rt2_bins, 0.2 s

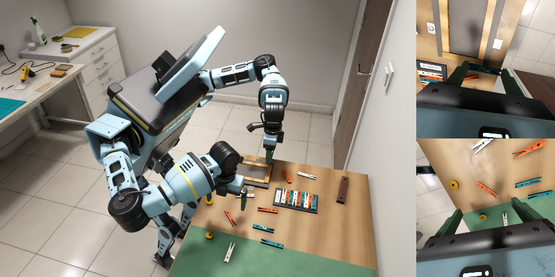R 498 -192 103, -1 0 -100, 98 19 -1, 110. L 516 136 73, 0 0 -100, -24 97 0, 72. Base. Camera 859 -768 913, -46 64 -62, 84 54 -6

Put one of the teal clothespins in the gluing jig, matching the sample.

0 129 130 128 128 128 121 0 128 125 128 128 128 128 101 128 128 128
